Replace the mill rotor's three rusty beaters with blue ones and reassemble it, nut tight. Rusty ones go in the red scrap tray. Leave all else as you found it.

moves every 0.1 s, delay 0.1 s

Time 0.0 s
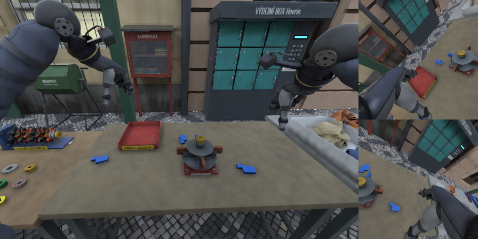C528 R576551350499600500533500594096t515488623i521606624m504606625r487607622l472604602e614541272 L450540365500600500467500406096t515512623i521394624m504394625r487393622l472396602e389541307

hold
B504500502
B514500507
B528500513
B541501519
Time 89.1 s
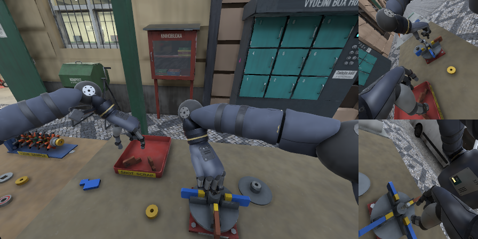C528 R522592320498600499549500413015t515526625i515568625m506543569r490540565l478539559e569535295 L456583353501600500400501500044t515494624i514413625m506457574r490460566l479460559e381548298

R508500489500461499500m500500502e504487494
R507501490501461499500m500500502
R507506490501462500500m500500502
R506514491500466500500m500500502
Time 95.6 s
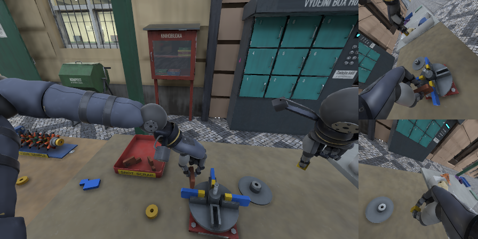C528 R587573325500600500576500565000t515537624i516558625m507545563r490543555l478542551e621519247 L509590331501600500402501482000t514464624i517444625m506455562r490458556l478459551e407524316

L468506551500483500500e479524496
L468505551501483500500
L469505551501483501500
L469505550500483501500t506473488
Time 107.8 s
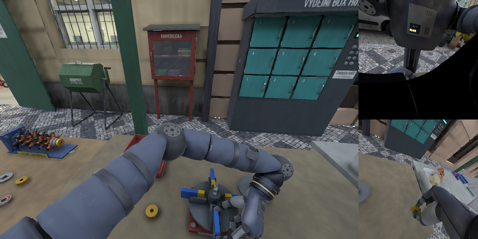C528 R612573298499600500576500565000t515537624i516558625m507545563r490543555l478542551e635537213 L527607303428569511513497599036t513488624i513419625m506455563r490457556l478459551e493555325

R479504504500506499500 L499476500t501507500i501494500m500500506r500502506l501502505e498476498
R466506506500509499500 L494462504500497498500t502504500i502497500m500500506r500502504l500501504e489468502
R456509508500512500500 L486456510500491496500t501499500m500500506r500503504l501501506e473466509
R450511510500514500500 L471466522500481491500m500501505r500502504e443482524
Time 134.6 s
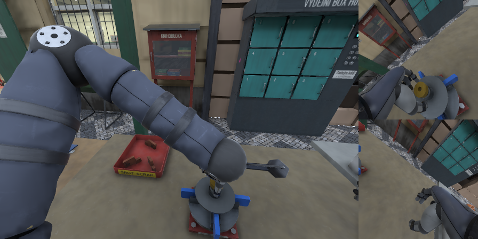C528 R612583298500600500517500599052t515513624i524580626m507580625r490540566l479539559e636553200 L528592323501600501484501401037t515489624i515418625m506456571r490460562l478461557e454506317

L506499481r500500502
L511500486l500500501e516496494
L511500486i501509500r500499501
L507500484i501512500r500499501
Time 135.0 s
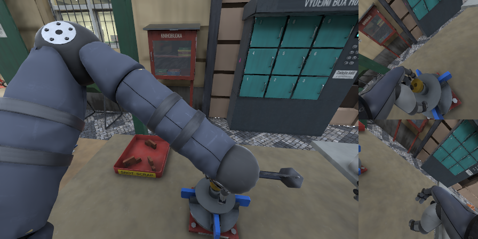C528 R612583298500600500517500599052t515513624i524580626m507580625r490540566l479539559e636553200 L530592317500600500484500401041t515489624i514409625m506457574r490461565l479461559e459505315

L500500483i501514500
L493500485i500514500
L485500489i499512500
L480500494i498507500
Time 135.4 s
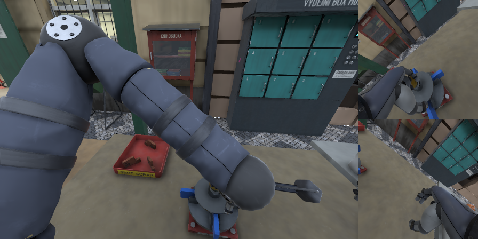C528 R612583298500600500517500599052t515513624i524580626m507580625r490540566l479539559e636553201 L531592311500600500483500402035t515489624i517421625m506457574r490460566l478461560e461503314

L479501501i497501500
L481502508i497496500
L486502513i497492501
L491501516i498488501
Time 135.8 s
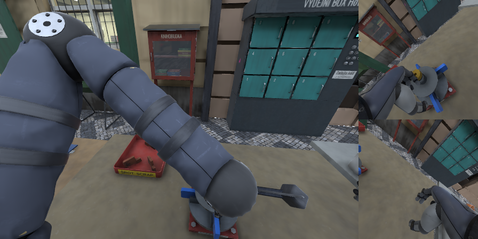C528 R612583298500600500517500599052t515513624i524580626m507580625r490540566l479539559e636553201 L525592311501600500483500401030t515489624i516430624m506457574r490460566l478461560e456503314

L496501513i498485501
L500502508i499483501
Li500484500
Li501488499
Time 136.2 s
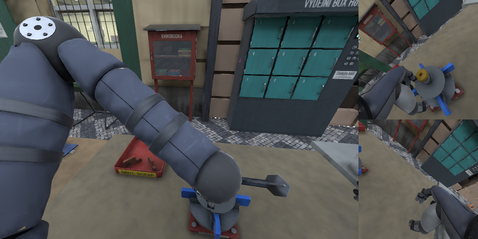C528 R612583298500600500517500599052t515513624i524580626m507580625r490540566l479539559e637553201 L522592314500600500484500401034t515489624i513422625m506457574r490460566l478461560e453504315

L502500501
Li503496500
Li503499501
L504500503i503501501
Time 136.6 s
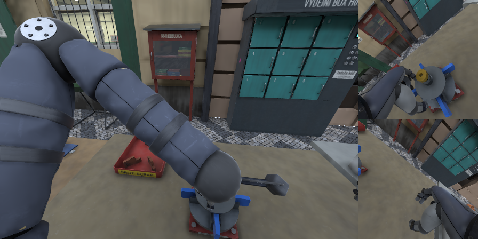C528 R612583298500600500517500599052t515513624i524580626m507580625r490540566l479539559e636553201 L522592315500600500484500401040t515489624i513411625m506457574r490460566l478461560e452504315

L508500507i503503501e503500500
L513500509i504504500
L518500507i504505500
L520500501i504507500
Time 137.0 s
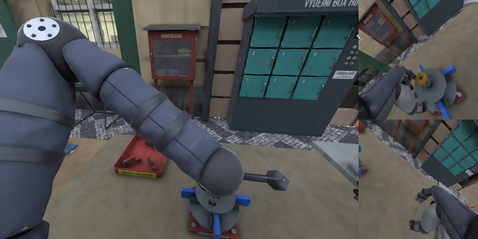C528 R612583298500600500517500599052t515513624i524580626m507580625r490540566l479539559e637553200 L524592317500600500485500401040t515489624i513411625m506457574r490460566l478461560e454504315

L520500494i503510501
L516500489i502512501
L509500485i501514500
L502500484i500514500
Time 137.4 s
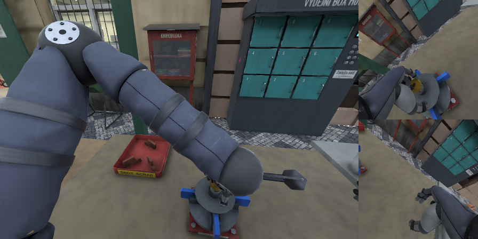C528 R612583298500600500517500599052t515513624i524580626m507580625r490540566l479539559e636553200 L531592316500600500484500401040t515489624i517410625m506457574r490460566l478461560e460505315

L495500485i500513500
L488500488i498510500
L483500493e491494497
L481500499i497499500
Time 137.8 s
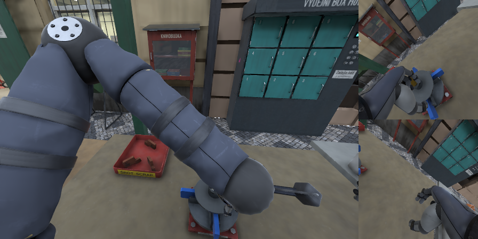C528 R612583298500600500517500599052t515513624i524580626m507580625r490540566l479539559e636553201 L530592311500600500483500401033t515489624i518425626m506457574r490460566l478461560e461504314

L480501505i498495500
L483501511i497491500
L489501515i498489500
L497502517i497486500
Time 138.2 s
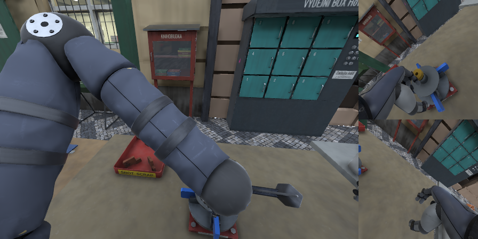C527 R612583298500600500517500599052t515513624i524580626m507580625r490540566l479539559e636553201 L523592311500600500483500401030t515489624i516430625m506457574r490460566l478461560e455503315

L505502517i498483500
L512501515i499481500
L520501511i500483500
L524500503i502491500
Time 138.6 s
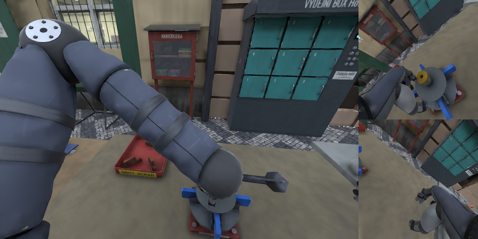C528 R612583298500600500517500599052t515513624i524580626m507580625r490540566l479539559e637553201 L523593317500600500485500401037t515489624i513417625m506457574r490460566l478461560e454505316

L521500494i503499501
L514500489i502504501e517497494
L507500488i502507501
L502500487i501510501
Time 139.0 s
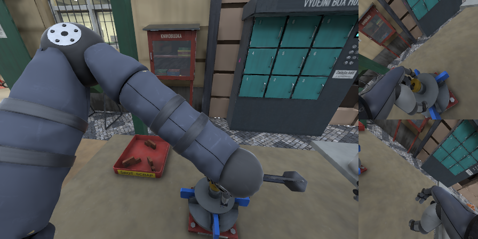C528 R612583298500600500517500599052t515513624i524580626m507580625r490540566l479539559e636553200 L531593316500600500484500401043t515489624i515406625m506457574r490460566l478461560e460505315

L496500486i500512501
L489500487i499514501
L482500492i499514500
L477501499i497511500
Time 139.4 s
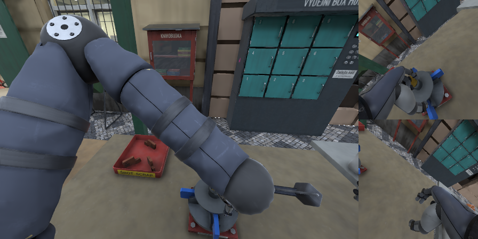C528 R612583298500600500517500599052t515513624i524580626m507580625r490540566l479539559e635553200 L531592310501600500483500402039t515489624i519413626m506457574r490460566l478461560e461503313

L477501506
L482501512i497496500
L489501516i496492500
L496501517i496488500
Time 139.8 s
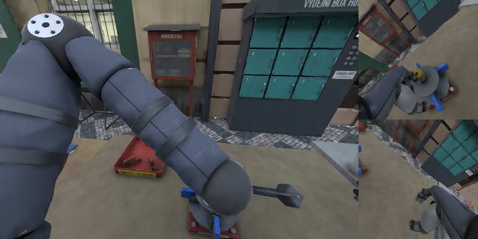C528 R612583298500600500517500599052t515513624i524580626m507580625r490540566l479539559e636553201 L524592311501600500483500401030t515489624i517430625m506457574r490460566l478461560e456503315

L504502517i497484500
L512502515i498482500
L519501511i499481500
L525500504i500486500e517500498
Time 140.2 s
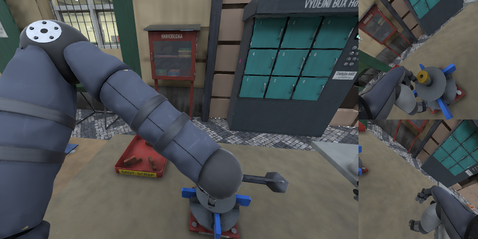C528 R612582298501600500517500599052t515513624i524580626m507580625r490540566l479539559e637553201 L524593318500600500485500401037t515489624i513416625m506457574r490460566l478461560e456505317

R504501499 L524500495i502497500
L516499489i502503501
R498498499 L507499487i502506501
R497499501 L500500487i501509501
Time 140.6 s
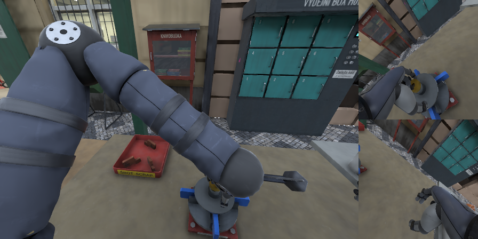C528 R612583298500600500517500599052t515513624i524580626m507580625r490540566l479539559e635553201 L531593316500600500484500401043t515489624i514406624m506457574r490460566l478461560e460505315

L495501487i500511501
L489501487i499514501
L482501491i498515501
L477501498i497514500
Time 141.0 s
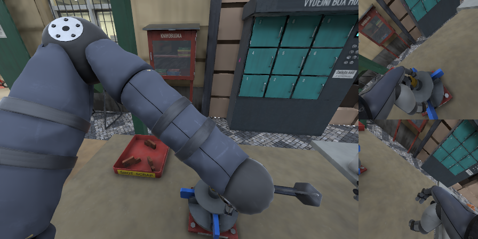C528 R612583298500600500517500599052t515513624i524580626m507580625r490540566l479539559e635553200 L531593310501600500482500402040t515489624i518410625m506457574r490460566l478461560e461504314

L475501506i496506499
L480501513i497498499
L489501516i497493500
L496501514i497489501e490501502
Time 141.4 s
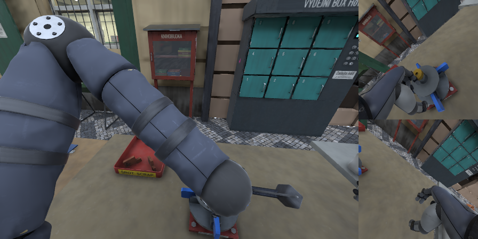C528 R612583298500600500517500599052t515513624i524580626m507580625r490540566l479539559e637553201 L524593311501600500483500401030t515489624i516430624m506457574r490460566l478461560e456504315

L499501509i498486501
Li499484501
Li499485500
Li500487500
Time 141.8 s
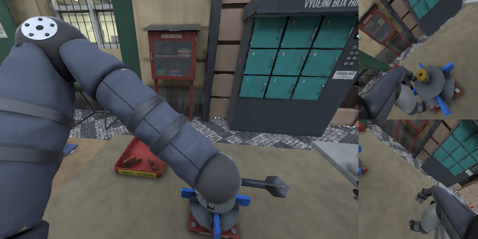C528 R612583298500600500517500599052t515513624i524580626m507580625r490540566l479539559e636553201 L522593314500600500484500401034t515489624i514423625m506457574r490460566l478461560e453504316

Li501490500
Li502494500
Li503497500
Li504500500
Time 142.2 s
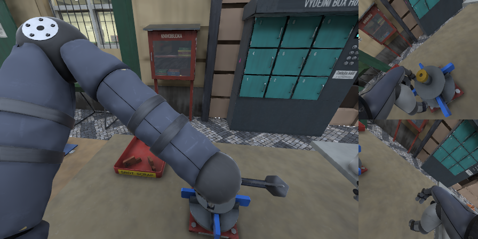C528 R612583298500600500517500599052t515513624i524580626m507580625r490540566l479539559e636553201 L522593315500600500484500401040t515489624i512412625m506457574r490460566l478461560e453504315

Li504501500
L502500501i504502501
L505501505i504503501
L509502509i504504501
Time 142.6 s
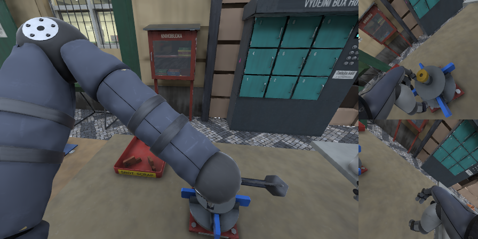C528 R612583298500600500517500599052t515513624i524580626m507580625r490540566l479539559e636553201 L522593316500600500485500401039t515489624i514413625m506457574r490460566l478461560e453504316

L515502508i504504500
L519501505i504505500
L520501499i504508501
L519500493i503511501
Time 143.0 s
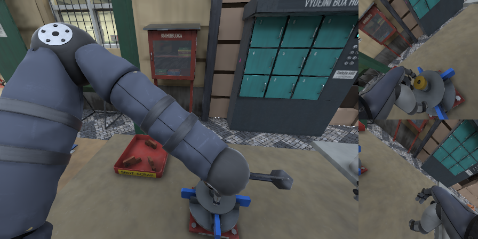C528 R612583298500600500517500599052t515513624i524580626m507580625r490540566l479539559e636553200 L527594318500600500485500401041t515489624i515410625m506457574r490460566l478461560e456505316

L514500488i502513501
L508500485i501515500
L501500485i500514500
L495500486i498512499e504494494
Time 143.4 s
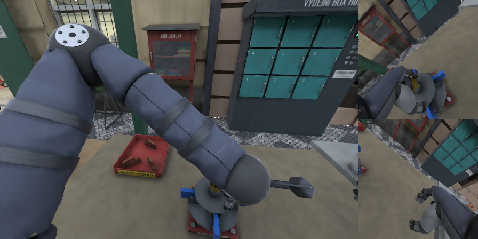C528 R612583298500600500517500599052t515513624i524580626m507580625r490540566l479539559e636553200 L532594314500600500483500401037t515489624i519418626m506457574r490460566l478461560e462506316

L489499489i498505499
L486500493i498501499
L483501498i498497500
L482501504i498494500
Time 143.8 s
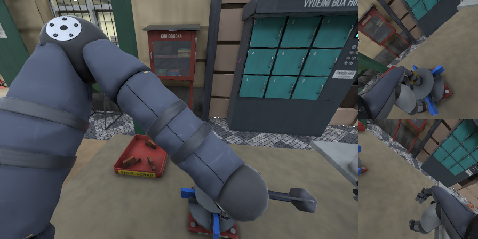C528 R612583298500600500517500599052t515513624i524580626m507580625r490540566l479539559e636553201 L528594310500600500483500401031t515489624i517428625m506457574r490460566l478461560e462504314

L483501509i497491501
L486501512i497488501
L486501509i497485501
L487502505i498485500
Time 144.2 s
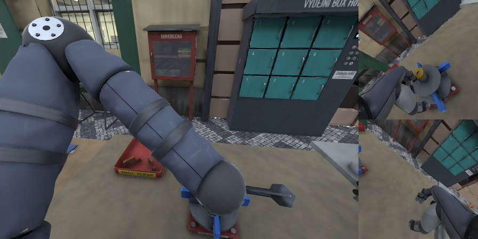C527 R612583298500600500517500599052t515513624i524580626m507580625r490540566l479539559e636553201 L522594312500600500483500401032t515489624i515426625m506457574r490460566l478461560e455504316

L495501514i499490500
L505500526i501500500e492506505
L519500527i501503500e507506504
L529500520t500495500
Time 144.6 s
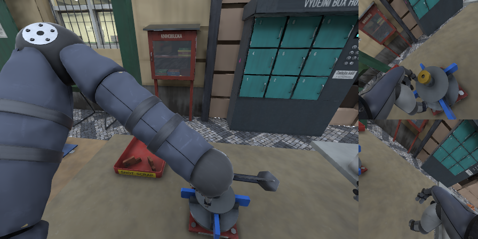C528 R612583298500600500517500599052t515513624i524580626m507580625r490540566l479539559e636553201 L521594319500600500484500401038t515489624i514414625m506457574r490460566l478461560e450505317

L523500510t500488500i501510500
Li501513500
Lt500490500i500512500
Lt500504500i500512500
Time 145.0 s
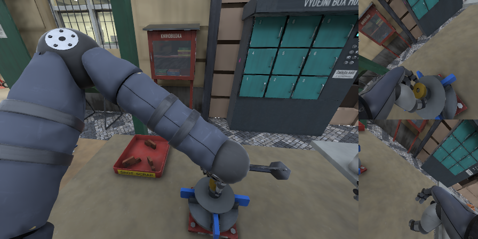C528 R612583298500600500517500599052t515513624i524580626m507580625r490540566l479539559e636553201 L529594323500600500484500401024t515480624i515426625m506457574r490460566l478461560e455507318

Lt500497499i500506499
Lt502481495i503521494m500500498r500500498l501500498
Lt503465489i505534487m500500497r500500497l501500497
Lt504461485i506538483m500500497
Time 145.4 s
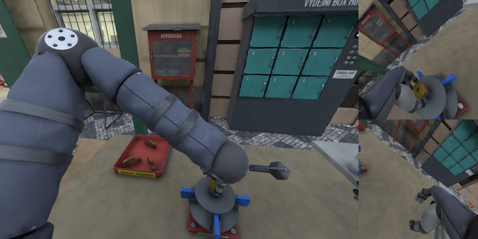C528 R612583298500600500517500599052t515513624i524580626m507580625r490540566l479539559e636553200 L529594323500600500484500401021t515479624i516429625m506457573r490460565l479461559e455507318

Lt505460485i504539482m500500497r500500497l501500497
Li499539481m500500497r500500497
Lt508462485i503539482m500500497l501500498
Lt507461485m500500497r500500497l500500498
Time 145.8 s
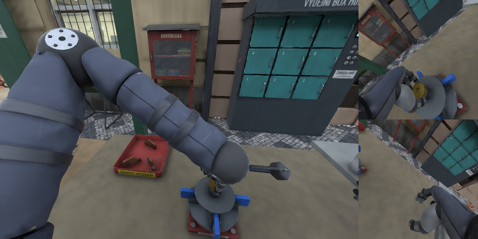C528 R612583298500600500517500599052t515513624i524580626m507580625r490540566l479539559e636553200 L529594323500600500483500401020t514478624i515429625m506457569r490460561l479461555e455507318

L499499499500501500500
L499499499500508500500m500500497r500499497l500500498
L499500499500516500500
L499500499500520500500
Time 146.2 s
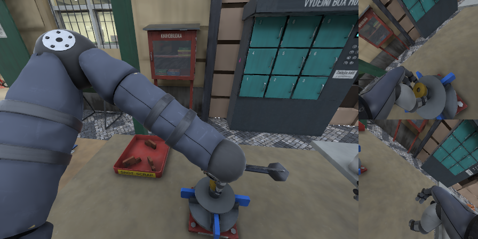C528 R612583298500600500517500599052t515513624i524580626m507580625r490540566l479539559e636553200 L528594323500600499476499403020t518478624i514429625m506457566r491460558l479461553e454507318

L500499499501521500500m500499498r499499498l500499499
L500499499501521500500e480505504
L500500499500521500500t500461485l500499499
L500500499500521500500
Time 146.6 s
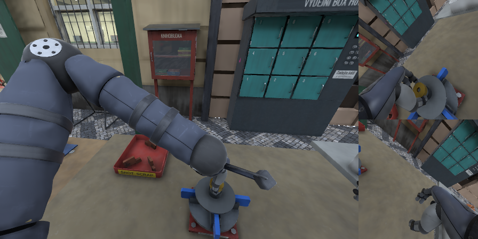C528 R612583298500600500517500599052t515513624i524580626m507580625r490540566l479539559e636553200 L529594323499600500447500415020t519478624i514429625m506456563r490459557l479460552e446510320

L500499499500521499500m500499499r500498499l500499499e479508503
L499499499500521499500
L499499499500521500500
L500500500500521500500
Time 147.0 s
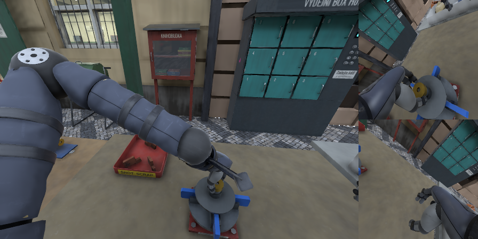C528 R612583298500600500517500599052t515513624i524580626m507580625r490540566l479539559e636553200 L529594323500600500423500436021t518477624i514429625m506455562r490457556l478459551e437514322

L500500500500521499500
L499499500500521499500t500462484l500499500e487507501
L500499500500521500500
L500499500501521500500
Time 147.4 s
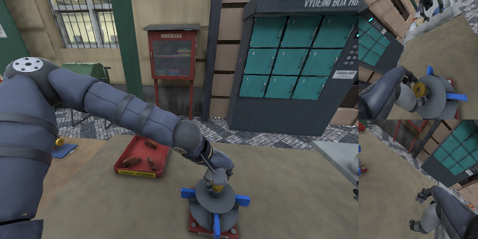C528 R612583298500600500517500599052t515513624i524580626m507580625r490540566l479539559e636553200 L529594323500600499407500463021t517477624i514429625m506455562r490457556l478458551e431518323

L500499500500521499500
L499499500500521499500
L500500500500521500500
L500500500500521500500
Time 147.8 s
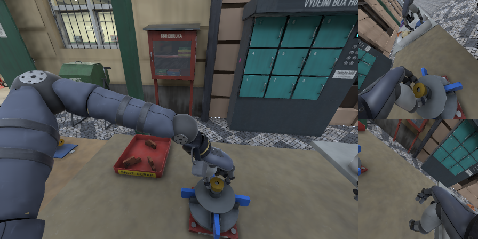C528 R612583298500600500517500599052t515513624i524580626m507580625r490540566l479539559e636553200 L529594323500600500400500493021t516477624i514429625m506455562r490457556l478458551e427524326

L500499500500521500500
L500499500501522500500
L500499500501522499500e504517507
L500499500500521499500
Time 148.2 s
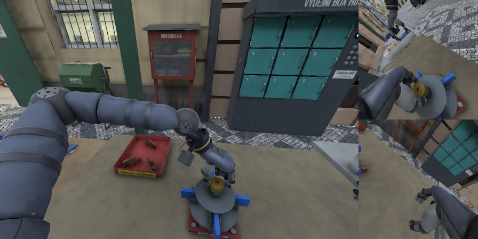C528 R612583298500600500517500599052t515513624i524580626m507580625r490540566l479539559e636553200 L529594323500600500403500524021t516478624i514429625m506455562r490457556l478458551e427534330

L500499500500521500500
L500499500500521500500
L500499500500521500500t500462485i507540482
L500499500500521500500e514509505
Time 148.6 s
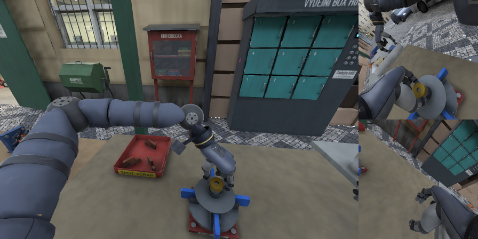C528 R612583298500600500517500599052t515513624i524580626m507580625r490540566l479539559e636553200 L528594323500600500415500553021t516478624i514429625m506455562r490457556l478458551e430541333

L501499500500521500500
L501499500500521500500
L501499500500521500500
L501499500500521500500e518505503
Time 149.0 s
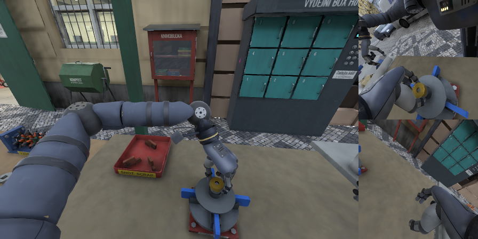C528 R612583298500600500517500599052t515513624i524580626m507580625r490540566l479539559e636553200 L529594323500600500436500577021t513478624i517429625m506455562r490457556l478458551e437545335

L501499500500521500500t504462485
L501499499500521500500
L501499499500520500500e519501501
L501499499500513500500
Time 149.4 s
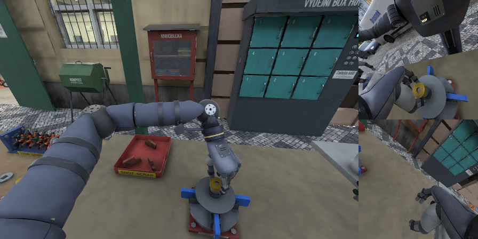C528 R612583298500600500517500599052t515513624i524580626m507580625r490540566l479539559e636553200 L528594323500600499462501593021t513478624i517429625m506455562r490457556l478458551e444548336

L501499499501505500500
hold
Lt505461485
L501499499500502501500
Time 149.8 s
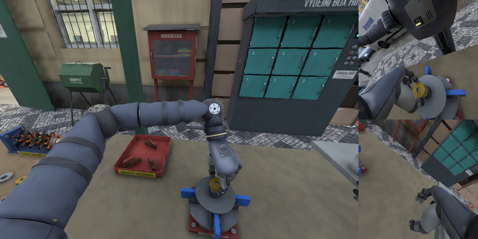C528 R612583298500600500517500599052t515513624i524580626m507580625r490540566l479539559e636553200 L529594323500600500470500595021t514478624i517429625m506455562r490457556l478458551e448548336

L501499499500514501500
L501499499500526500500
L500499499500522500500e520500499
L500499499
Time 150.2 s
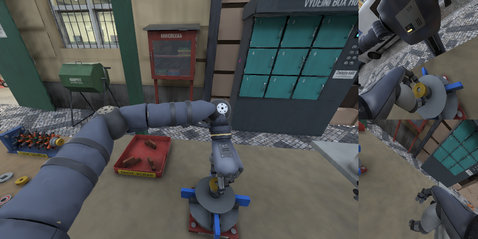C528 R612583298500600500517500599052t515513624i524580626m507580625r490540566l479539559e636553200 L529594323500600500493500600021t517478624i516429625m506455562r490457556l478458551e453549336

hold
hold
Lt500468489i504532488
Lt500487497i501513497
Lt500501500i500499500
